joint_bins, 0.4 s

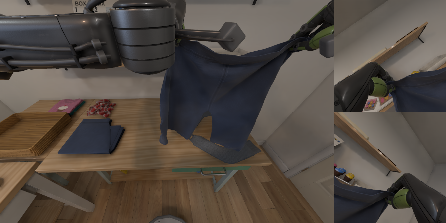R joints 83 82 -24 138 49 -88 55, 389 -370 1398, 79 -23 -57, 54 -17 82, 0, tips 15 40 125, 22 51 126, 5 51 126, -12 47 122, -28 49 109. L joints 125 16 -83 112 36 -83 89, 470 -84 1400, 79 -23 -58, -55 16 -82, 0, tips 15 -39 125, 21 -53 126, 4 -50 125, -13 -47 122, -27 -49 109. Torso joints 469. Base. Head -7 40. Camera 107 -13 1447, 76 -9 -65, -12 -99 0

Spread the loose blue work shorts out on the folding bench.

140 127 117 127 130 127 128 0 128 128 128 128 128 128 128 128 128 128 128 128 128 128 128 128 128 128 128 128 128 128 0 128 128 128 128 128 128 128 128 128 128 128 128 128 128 128 128 128 128 128 128 128
